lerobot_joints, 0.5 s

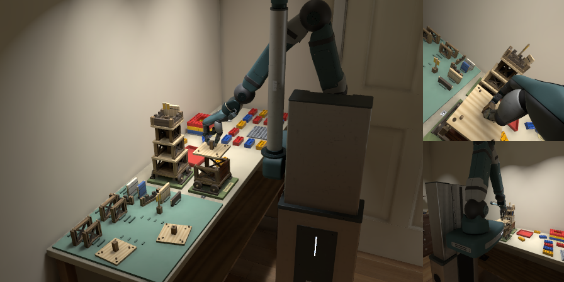R joints -92 8 139 -5 9, 25 433 194, -9 4 -100, 9 100 3, 2, tips 15 35 125, 16 58 126, 7 45 63. Torso joints 676. Base. Camera -1367 -115 931, 84 33 -44, 35 -94 -3
{"j1.pos": -91.9, "j2.pos": 7.9, "j3.pos": 138.5, "j4.pos": -5.4, "j5.pos": 8.7, "grip.pos": 2, "thumb_x.pos": 15.2, "thumb_y.pos": 34.6, "thumb_z.pos": 124.6, "index_x.pos": 15.7, "index_y.pos": 58.4, "index_z.pos": 125.7, "middle_x.pos": 6.7, "middle_y.pos": 44.6, "middle_z.pos": 63.2, "t1.pos": 676.5, "forward.pos": 0.0, "left.pos": 0.0, "turn_left.pos": 0.0}

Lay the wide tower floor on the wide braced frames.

{"j1.pos": -92.0, "j2.pos": 14.6, "j3.pos": 138.8, "j4.pos": -12.0, "j5.pos": 10.0, "grip.pos": 0, "thumb_x.pos": 16.2, "thumb_y.pos": 46.1, "thumb_z.pos": 121.4, "index_x.pos": 17.9, "index_y.pos": 47.4, "index_z.pos": 122.8, "middle_x.pos": 6.7, "middle_y.pos": 44.6, "middle_z.pos": 63.2, "t1.pos": 676.5, "forward.pos": 0.0, "left.pos": 0.0, "turn_left.pos": 0.0}
